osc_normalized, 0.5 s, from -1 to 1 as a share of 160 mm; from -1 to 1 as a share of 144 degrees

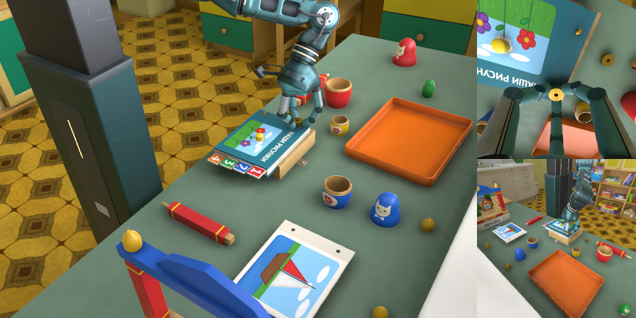R 218 -315 73, 0 1 -100, 98 -20 0, 20, tips 0 -18 151, 15 9 151, -16 9 152. Base. Camera -545 -761 670, 60 50 -63, 60 -80 -7

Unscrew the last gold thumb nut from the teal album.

[-0.007, -0.004, -0.002, -0.001, -0.002, 0.412, 0.94, 0.000, -0.008, 0.005, 0.006, 0.001, 0.006, -0.014, 0.005, 0.011, 0.000, 0.000, 0.000]
